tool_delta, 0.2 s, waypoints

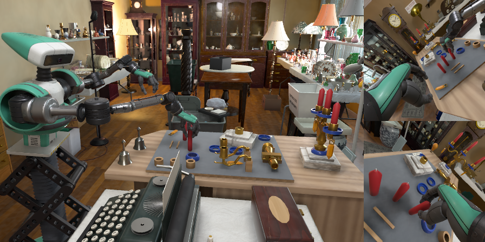R 41 506 1291, 4 100 1, 99 -4 13, 15, tips 15 31 124, 23 62 125, 6 60 125, -10 43 56, -22 41 51. L -179 347 1551, 25 97 -8, -92 26 29, 41, tips 15 -19 125, 24 -74 126, 6 -75 125, -10 -40 66, -22 -39 60. Base. Camera 609, 0 32 95, 100 0 0

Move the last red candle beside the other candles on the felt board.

R500500504500500500486t501514496i499493498m500493497r500500500l501499501 L500500500500500500501t500500500r500500500l501500500 B500500500
